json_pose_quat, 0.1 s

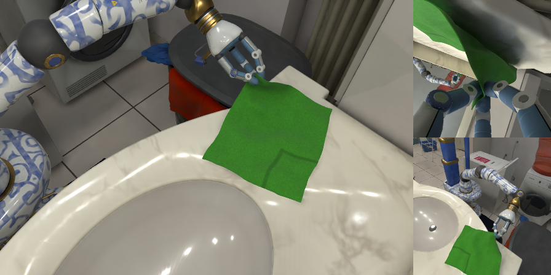R 677 -339 947, 10 -88 -47, 99 5 12, 1, tips 0 -7 148, 7 6 148, -7 6 148. Camera 187 -677 1552, 40 39 -83, 74 -67 3
{"arm": {"position": [0.677, -0.339, 0.947], "rotation": [0.405, 0.613, 0.601, -0.316], "gripper": 0.001, "thumb": [0.000, -0.007, 0.148], "index": [0.007, 0.006, 0.148], "middle": [-0.007, 0.006, 0.148]}}

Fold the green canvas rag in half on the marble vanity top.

{"arm": {"position": [0.666, -0.343, 0.948], "rotation": [0.433, 0.700, 0.503, -0.264], "gripper": 0.000, "thumb": [0.000, 0.006, 0.141], "index": [-0.008, -0.004, 0.139], "middle": [0.007, -0.004, 0.139]}}
